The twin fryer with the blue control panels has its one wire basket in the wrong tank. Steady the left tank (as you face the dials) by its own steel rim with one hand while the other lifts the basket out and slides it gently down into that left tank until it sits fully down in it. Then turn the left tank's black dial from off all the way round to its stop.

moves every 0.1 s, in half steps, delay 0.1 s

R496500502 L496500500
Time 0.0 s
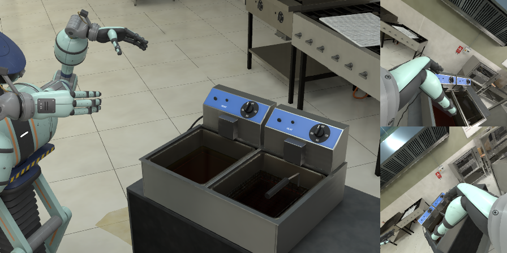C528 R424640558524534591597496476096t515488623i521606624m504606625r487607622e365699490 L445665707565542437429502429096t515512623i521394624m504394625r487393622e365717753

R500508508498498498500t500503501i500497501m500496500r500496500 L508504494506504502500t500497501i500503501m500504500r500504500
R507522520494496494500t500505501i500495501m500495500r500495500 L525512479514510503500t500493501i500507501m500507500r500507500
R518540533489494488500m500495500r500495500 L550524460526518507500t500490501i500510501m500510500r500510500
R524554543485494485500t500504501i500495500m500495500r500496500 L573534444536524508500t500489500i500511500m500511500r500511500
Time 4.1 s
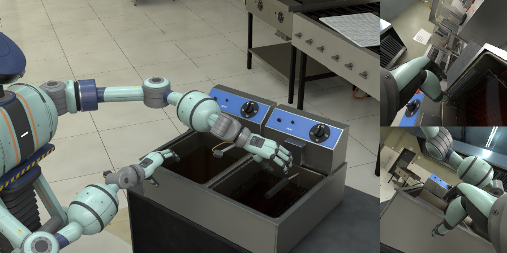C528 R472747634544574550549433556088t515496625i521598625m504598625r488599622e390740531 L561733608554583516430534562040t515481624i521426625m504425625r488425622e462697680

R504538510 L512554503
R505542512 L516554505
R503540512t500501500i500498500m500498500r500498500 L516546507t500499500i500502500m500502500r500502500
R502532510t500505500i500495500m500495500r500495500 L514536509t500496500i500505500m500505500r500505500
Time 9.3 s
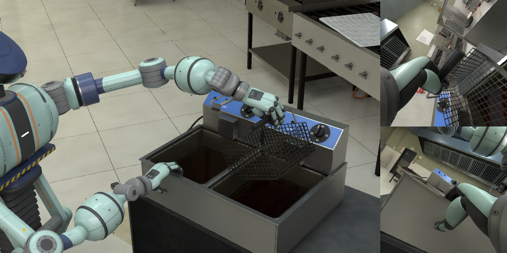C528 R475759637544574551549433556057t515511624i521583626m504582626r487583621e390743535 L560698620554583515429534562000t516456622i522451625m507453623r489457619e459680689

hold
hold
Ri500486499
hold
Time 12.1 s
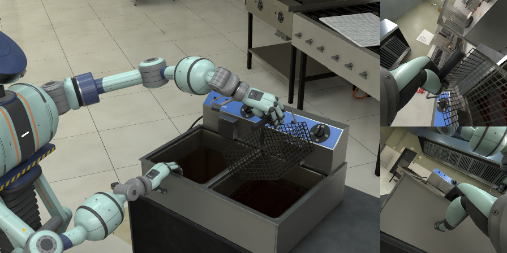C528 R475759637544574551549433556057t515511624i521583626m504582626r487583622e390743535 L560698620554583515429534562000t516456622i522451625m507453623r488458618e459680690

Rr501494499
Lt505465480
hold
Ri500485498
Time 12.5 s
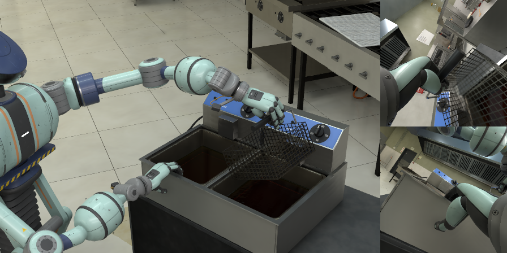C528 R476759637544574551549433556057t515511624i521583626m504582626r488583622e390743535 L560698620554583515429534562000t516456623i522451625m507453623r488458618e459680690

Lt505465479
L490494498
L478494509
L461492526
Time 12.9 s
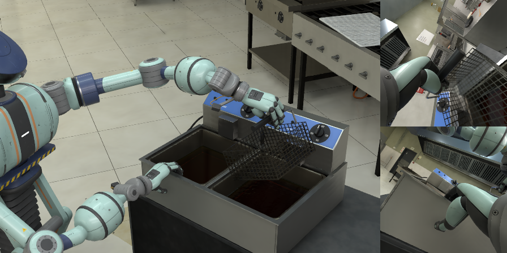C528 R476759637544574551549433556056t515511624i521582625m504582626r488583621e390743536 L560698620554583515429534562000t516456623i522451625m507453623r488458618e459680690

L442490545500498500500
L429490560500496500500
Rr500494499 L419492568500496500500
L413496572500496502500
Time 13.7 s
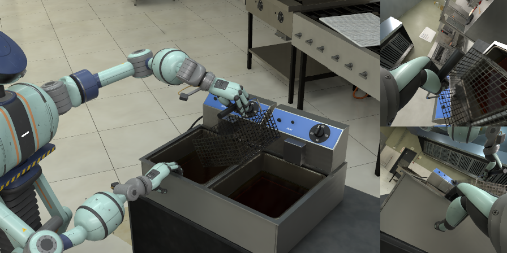C528 R476759637544574551549433556056t515511624i521582625m504582626r487583621e390743536 L532699647553583517427535559000t516456623i522451625m507453623r488458618e441685726

L411528568
L415532566
Ri500486499 L425544558
L438554547
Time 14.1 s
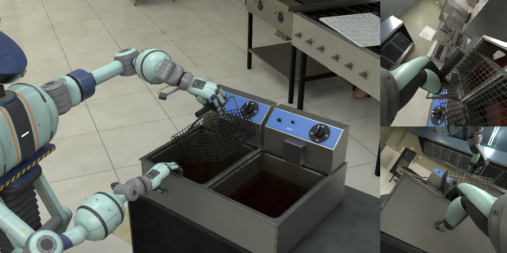C528 R476759637544574551549433556056t515511624i521582625m504582626r487583621e390743536 L517706660553583518427534558000t516456623i522451625m507453623r488458618e430689738

L455568530
L475574515
Rr501494500 L488572505
L492570500
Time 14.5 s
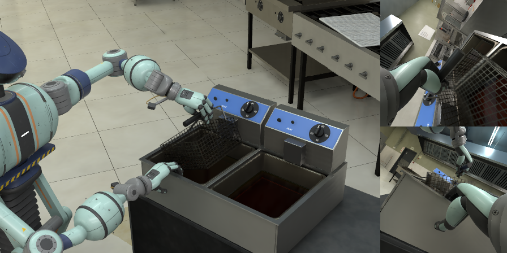C528 R475759637544574551549433556056t515511624i521582625m504582626r487583621e390743536 L508720668553583518427534558000t516456623i522451625m507453623r488458618e419693746

L494558498
L494546498
L498536494
Ri500485499 L502532490
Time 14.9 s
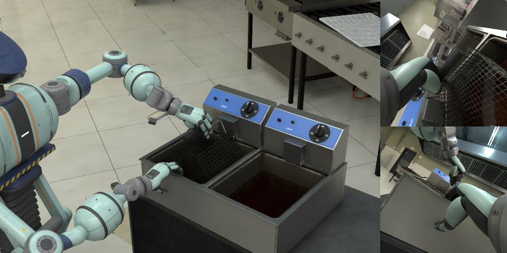C528 R476759637544574551549433556057t515511624i521583625m504582626r488583622e390743536 L508735668553583518426534559000t516456623i522451625m507453623r488458618e419695746

Rr500494499 L509530486
L517528479
L521528475e558506463
L521526475e558502461
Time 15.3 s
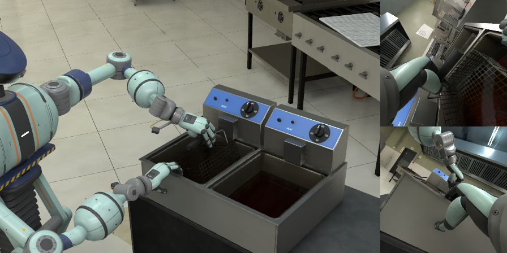C528 R476759637544574550549433556057t515511624i521583625m504582626r488583622e390743536 L511741665552583518426534559000t516456623i522451625m507453623r488458618e422695743

L517526479i496527484
L513524483t505466480i496527485r500500501
L509522486
Ri499485499 L507516486500500498500r500501500
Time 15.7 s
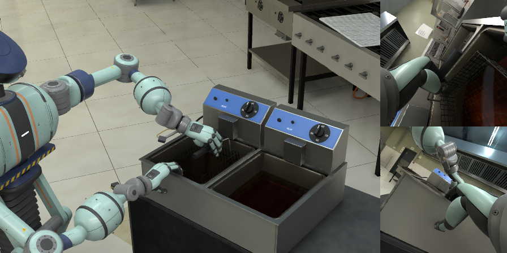C528 R476759637544574551549433556057t515511624i521583625m504582626r488583622e390742536 L516748661552583518426534559000t516456623i522451625m507453623r488458619e429696739

L507514488t505467480e529532471
L505512488e525550473
L504514494e519552477
Le515538481
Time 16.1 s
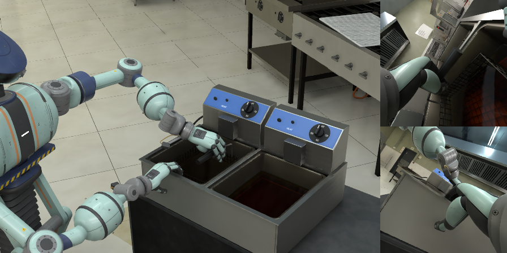C528 R475759637544574551549433556057t515511624i521583625m504582626r487583622e390742536 L519752658553583518427534559000t516456623i522451625m507453623r488458619e432701736

Ri500484499
Lt506464477i497524486r500496500
Ri500484498 Li496526485r501500500
Li497525486r500498500
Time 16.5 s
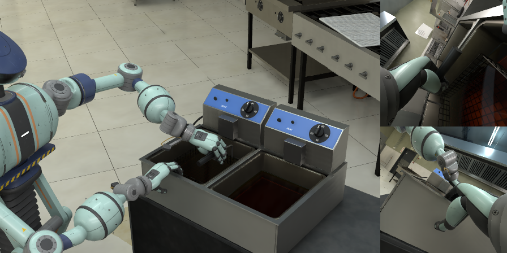C528 R475759637544574551549433556057t515511624i521583626m504582626r487583622e390743536 L519753658553583517426534558000t516455622i522450625m507453623r488457619e431704736

L496498498i496527485m498509495
Rt500497500i500488499m500504500r500498500 Lt505469481i497523488m498507496r499497501
Rt500493500i500493500m500508500r500503500 Lt502488493i499507496m498497499r499490502
Rt500490500i500498501m500511500r501508500 Lt501512502i500489500m499483503r499479503
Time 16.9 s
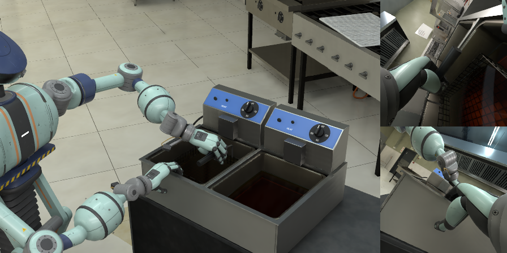C528 R475759637544574551549433556057t515510624i521582625m504583626r487583621e390743536 L519753658553583517426534558000t515454622i522450625m505453623r488456619e432704736

Rt500491500i501500502m500509500r501510500 Lt500520503i501483500m499480502r499482502
Ri501500501r501509500 Lt500520503i499485500m499483502r500489500
Ri500499501r500506500 Li499490500r500492500
Rr499502500
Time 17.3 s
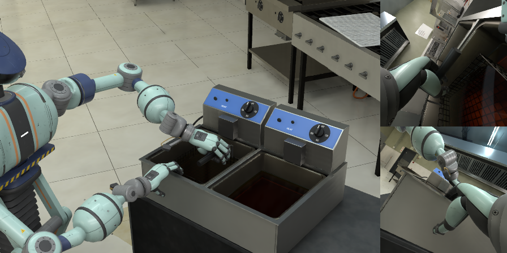C528 R475759636544574550549433556077t515500625i522591626m504594626r488593622e390743535 L519753657553583518427534559020t515470624i522436626m504435625r487437621e432704736

Ri499498500
Rr500499500
Rr500499500
R494488502t500496500i500502500m500504500r500503500 L490486498t500503500i500497500m500497500r500497500
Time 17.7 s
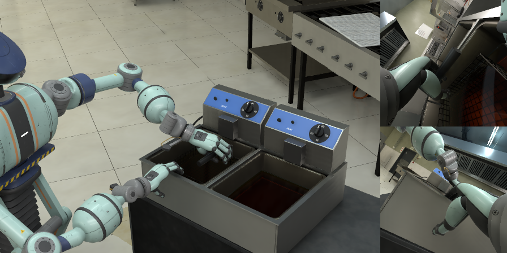C528 R475759636544574550549433556079t515499624i521593626m504594626r488595622e389743535 L519753657553583518427534559028t515475624i521432625m504432625r487431621e432704736

R496468504i500503500 L478468493t500504500i500496500m500496500r500496500
R486448495i500505500 L463444490498498500500t500501500i500499500m500499500r500499500
R465440482 L451428488496496500500
R440448463 L460430494484486501500
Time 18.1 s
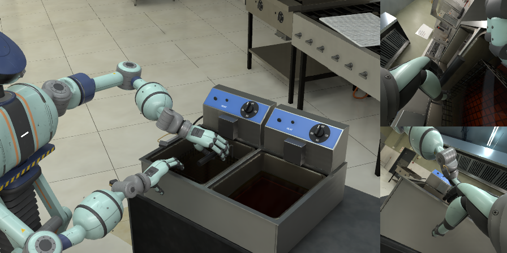C528 R474754636544574550549433556086t515495624i521596626m504598626r487598622e390741534 L515747656553583517426535558033t515477624i521429625m504429625r487428621e431702737

R423464450i500501500 L484450507466472504500t500499500
R417478444 L505470516452462504500
R419484448 L513480521446458505500
R430486455 L513484523446456505500
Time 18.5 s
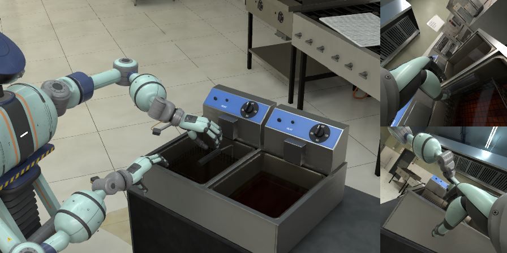C528 R458745624545574550549433556088t515495624i521598626m504598626r487598622e378742518 L512735656548588505416545530030t515476624i521431625m504430625r487430621e428700739

R446488467 L511484525446458505500
R465492480 L511484523446458503500
L511484523444458499500
L511486523444458499500
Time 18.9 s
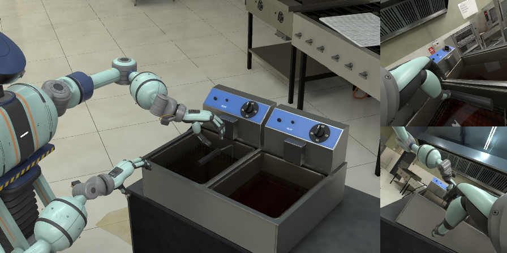C528 R449743617544574550549433556088t515495624i521598626m504598626r487598622e373742512 L514733660546588487411545490030t515476624i521431625m504430625r487430621e427699740

L511486523444460499500
R496500504 L511486521444460497500
L509486522444460495500
L507486520444460495500
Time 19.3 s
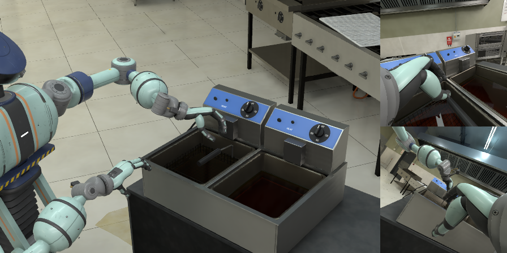C528 R449743617544574550549433556088t515495624i521598626m504598626r487598622e372741512 L518729664556575465423530443030t515476624i521431625m504430625r487430621e427699740

L507488522444462495500
L509488520442462493500
L509490520442462493500
L509488518441462491500
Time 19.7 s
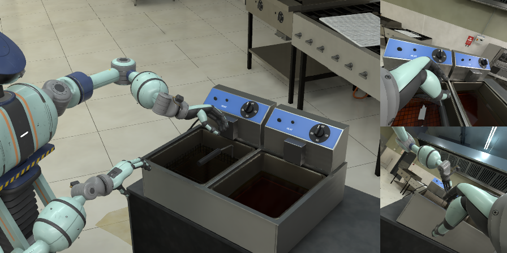C528 R449743617544574550549433556088t515495624i521598626m504598626r487598622e372741512 L521726668570555454444502417030t515476624i521431625m504430625r487430621e427700740

L507490516443462491500
L505490514442464493500
L507490514442466493500e525518479
L507492514439466491500
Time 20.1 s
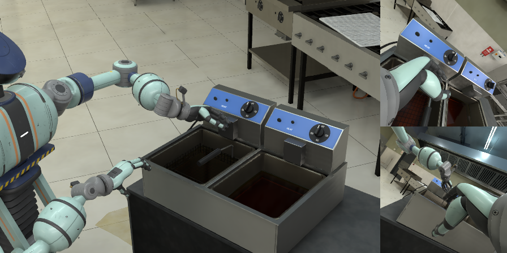C528 R449743617544574550549433556088t515495624i521598626m504598626r487598622e372742512 L523724670583535455464472411030t515476624i521431625m504430625r487430621e428702739

L507490512439466489500
L505492512439466491500
L507490512439466491500
L506490510439466491500
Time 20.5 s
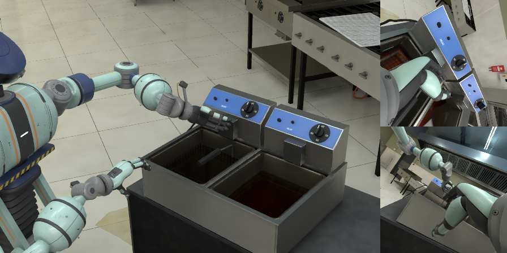C528 R449743617544574550549433556088t515495624i521598626m504598626r487598622e372741512 L526721673595509470483432429030t515476624i521431625m504430625r487430621e430704737

L506492508440468493500
L504492508440468493500
L504490508438468495500
L504490508438468495500
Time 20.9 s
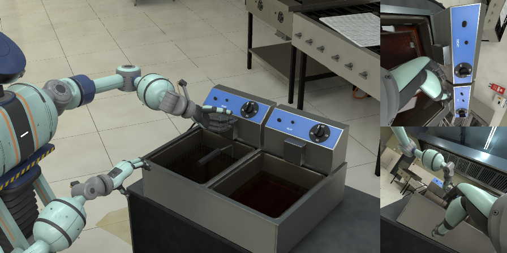C528 R449743617544574550549433556088t515495624i521598626m504598626r487598622e372741512 L528719675600495492493408463030t515476624i521431625m504430625r487430621e432706735

L506488508438470495500
L506488506438470495500
L506488508438468495500
L506488508440470497500e523516475
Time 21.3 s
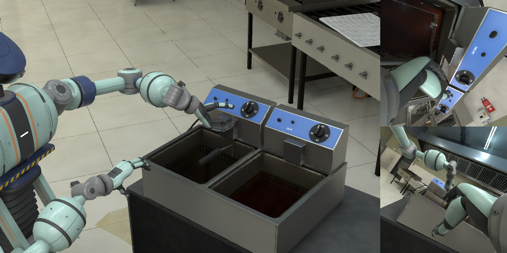C528 R449743617544574550549433556088t515495624i521598626m504598626r487598622e372741512 L530717677599494515494400501030t515476624i521431625m504430625r487430621e433708734

L506488508438470497500e521518475
L506486508438468495500e523524471
L506486508438468497500e523526471
L506484510440468501500e525524469
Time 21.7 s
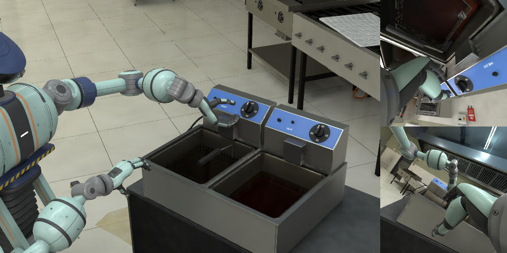C528 R449743617544574551549433556088t515495624i521598626m504598626r487598622e372741512 L531715679593504537487411543030t515476624i521431625m504430625r487430621e435709732

L508484510440468503500
L508484510440466505500
L509484512440466507500
L509482514440466507500
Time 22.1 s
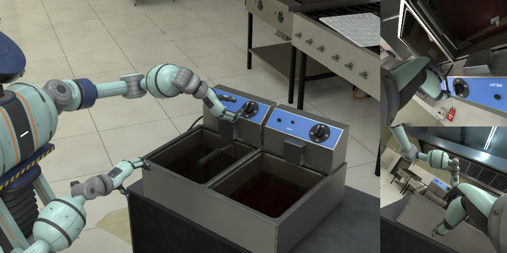C528 R449743617544574550549433556088t515495624i521598626m504598626r487598622e372741512 L533713681581527552475436573030t515476624i521431625m504430625r487430621e437711730

L509482516440466507500
L509482516442468507500
L509484514446470507500
L507488514456474506500
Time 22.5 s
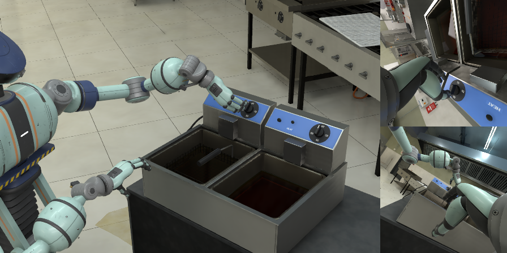C528 R449743617544574550549433556088t515495624i521598626m504598626r487598622e372741512 L536710684566555552457470585030t515476624i521431625m504430625r487430621e439713726

L502490510466480504500
L500494508480488501500
L498498506492496500500
hold
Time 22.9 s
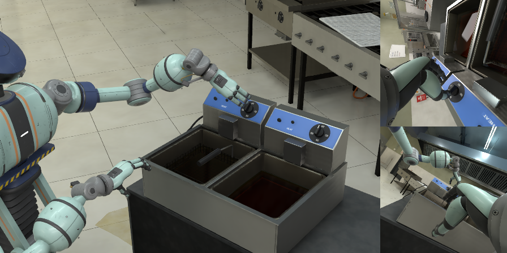C528 R449743617544574550549433556088t515495624i521598626m504598626r487598622e372741512 L537709685556570545445490583030t515476624i521431625m504430625r487430621e440715724

hold
hold
hold
L496500504
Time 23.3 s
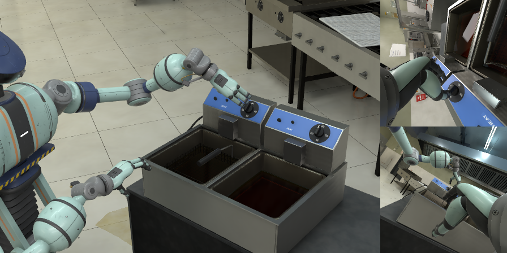C528 R449743617544574550549433556088t515495624i521598626m504598626r487598622e372741512 L537709685556570545446490583030t515476624i521431625m504430625r487430621e440715724

L498502506
hold
L496500504
hold
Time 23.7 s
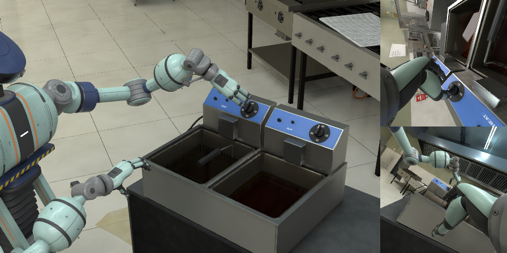C528 R449743617544574550549433556088t515495624i521598626m504598626r487598622e372741512 L537709686556570545446490583030t515476624i521431625m504430625r487430621e440715724

hold
L504510508
L517526517
L525536521
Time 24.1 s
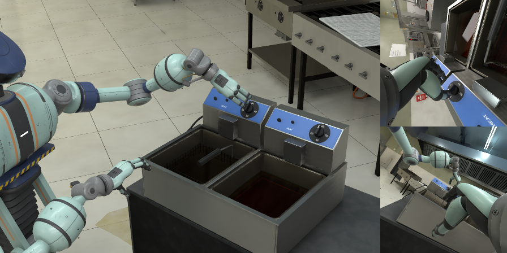C528 R449743617544574551549433556088t515495624i521598626m504598626r487598622e372741512 L538710686556570545446490583030t515476624i521431625m504430625r487430621e440715724

L525536521498498498500m500501500
L515524515t500497500i500504500m500504500r500504500
L502510508t500496500m500505500
Lt500496500i500505500m500505500r500505500
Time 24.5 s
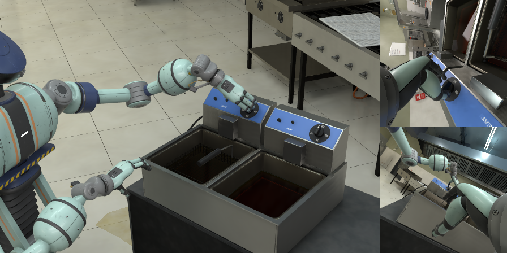C528 R449743617544574550549433556088t515495624i521598626m504598626r487598622e372741512 L544717690556570545445491583027t515475624i521432625m504433625r487432621e439717724

Lt500496500i500505500m500505500r500505500
Lt500496500i500505500m500505500r500505500
Li500505500m500505500r500505500
Lt499496500i500505500m500505500r500505500
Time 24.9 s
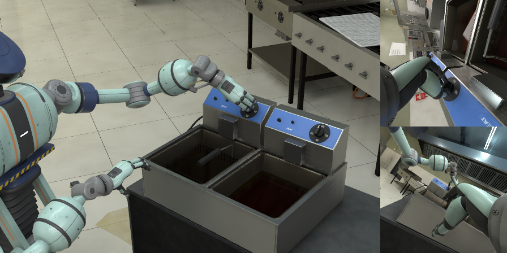C528 R449743617544574550549433556088t515495624i521598626m504598626r487598622e372741512 L543717689556570545445491583016t516470624i521438625m504439625r487438621e439717724

Lt499496500i500499500m500505500r500505500
Lt500496500i500499500m500505500r500505500
Lt500496500m500505500r500505500
Lt500496500m500501499r500505500
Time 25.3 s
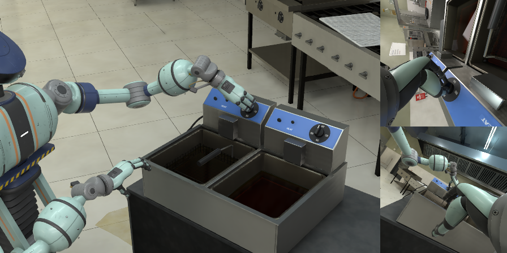C528 R449743617544574551549433556088t515495624i521598626m504598626r487598622e372741512 L543717689556570545445491583009t515465624i521438626m504443626r487444622e439717724

Lt500496500r500505500
L496500504500500500500t500497499i500503499m500504498r500502500
Lt502481493i499513496m501509497
Lt504469484i499521492m501514494
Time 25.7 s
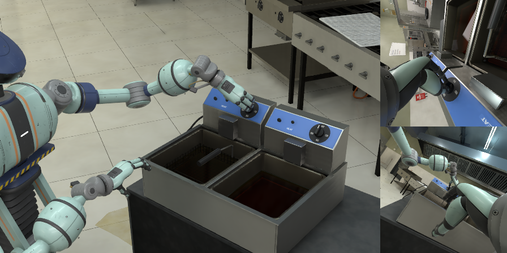C528 R449743617544574550549433556088t515495624i521598626m504598626r487598622e372741512 L543717689556570545445491583007t515463624i521439626m503443626r487449622e440717724

Lt504466481i499521491m501514493
L494500504506508506500t504466482m501514493r500501500
L494498504515520511500t503472486i500517493m501512494
L496498504525532521500i500519492m502513494
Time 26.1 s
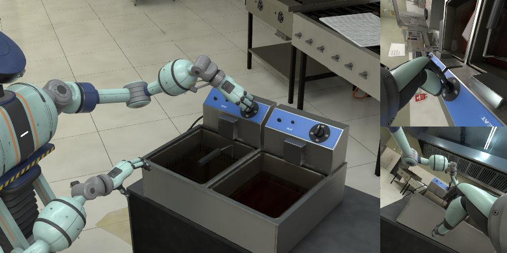C528 R449743617544574550549433556088t515495624i521598626m504598626r487598622e372741512 L543717689556570545447489584003t516461623i520440625m503445626r487448622e440717724

L494500504533542528500t503468483i500522491m502513494
L494500504538548532500t503464480i498524489m502515493
L492502504540552534500t503462477i497525488m501517491
L490502506542552534500i493520490
